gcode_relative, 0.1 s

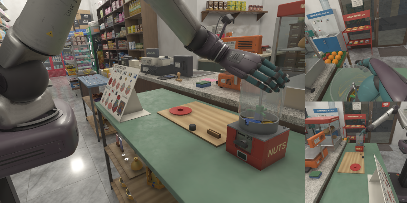R 671 -211 267, 72 -13 -69, -16 -99 2, 96, tips 15 -22 117, 21 109 122, 4 107 125, -12 104 122, -28 102 104. Base. Camera 128 -511 391, 45 84 -31, 87 -50 -7

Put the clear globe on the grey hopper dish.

G91 G1 X0.0 Y-0.2 Z-2.5
